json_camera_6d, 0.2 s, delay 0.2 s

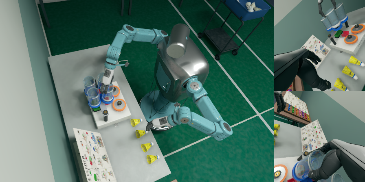R -177 -23 1128, -13 51 85, -36 77 -52, 65, tips 15 7 124, 21 87 125, 4 87 125. L 111 216 1099, -14 51 85, 98 -6 19, 71, tips 15 -4 125, 21 -90 126, 4 -90 125. Base. Camera 1330, 13 -51 -85
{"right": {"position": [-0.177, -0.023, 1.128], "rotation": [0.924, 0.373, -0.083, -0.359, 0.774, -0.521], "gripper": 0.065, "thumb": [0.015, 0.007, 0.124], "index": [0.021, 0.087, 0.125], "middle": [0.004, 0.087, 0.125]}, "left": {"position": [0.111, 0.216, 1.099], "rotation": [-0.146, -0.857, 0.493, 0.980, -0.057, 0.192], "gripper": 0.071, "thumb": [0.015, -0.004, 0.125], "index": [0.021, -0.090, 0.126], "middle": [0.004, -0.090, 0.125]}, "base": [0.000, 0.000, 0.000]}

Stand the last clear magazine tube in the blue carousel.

{"right": {"position": [-0.178, -0.022, 1.130], "rotation": [0.923, 0.376, -0.080, -0.360, 0.772, -0.524], "gripper": 0.050, "thumb": [0.016, 0.020, 0.124], "index": [0.020, 0.078, 0.125], "middle": [0.004, 0.082, 0.125]}, "left": {"position": [0.111, 0.216, 1.099], "rotation": [-0.146, -0.858, 0.493, 0.980, -0.057, 0.192], "gripper": 0.071, "thumb": [0.015, -0.004, 0.125], "index": [0.021, -0.090, 0.126], "middle": [0.004, -0.089, 0.125]}, "base": [0.000, 0.000, 0.000]}
